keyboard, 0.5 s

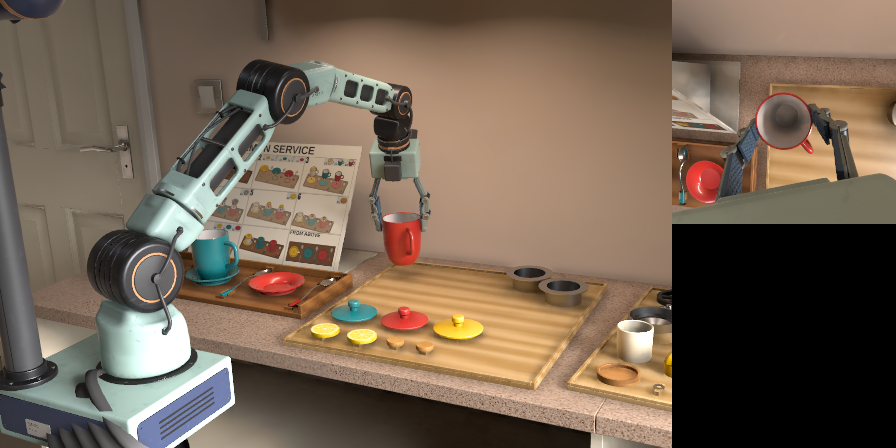R 109 483 1744, 6 95 30, 98 0 -22, 82. Base. Camera 1411, -2 27 96, 100 6 0

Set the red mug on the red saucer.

> a99 r14 s20 q19 x6
